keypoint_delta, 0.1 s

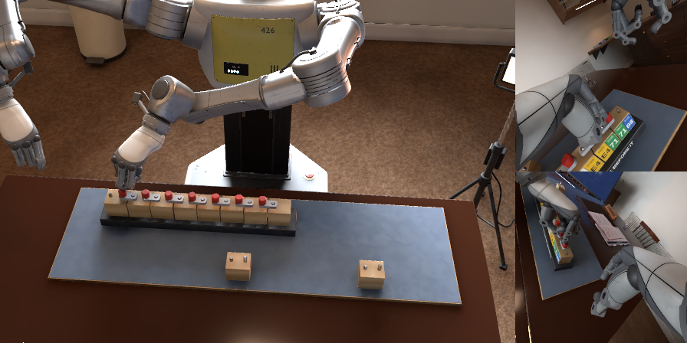R -486 934 921, 0 100 0, 59 0 -81, 16, tips 16 28 123, 17 74 124, 6 47 80, -11 43 71. L -298 1004 909, -23 95 -20, 46 29 84, 0, tips 22 -47 87, 19 -51 134, 7 -47 80, -11 -43 72. Base. Camera 1116, 0 72 69, 100 -1 0

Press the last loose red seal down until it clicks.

R498501498499501504504501496t500500500i500500499m500500500r500500500 L523493498505501500507501498t500500500i500499500m500500500r500500500 B500500500
